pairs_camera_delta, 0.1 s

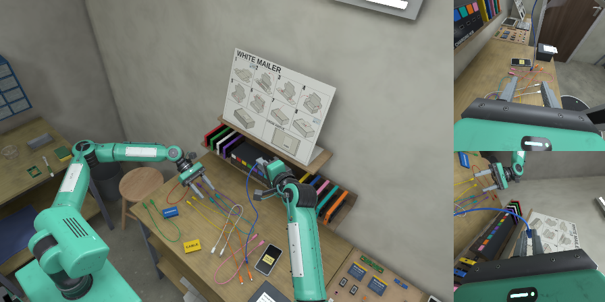R 110 42 1009, -40 -38 83, -28 -81 -51, 11. L -84 170 1299, 65 75 -12, -69 51 -52, 51. Base. Camera 1256, -1 -72 -69

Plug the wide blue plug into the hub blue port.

R: position x=+0 y=+0 z=+0 grip=-11 | L: position x=+0 y=+0 z=+0 | base forward=+0 left=+0 turn_left=+0.0
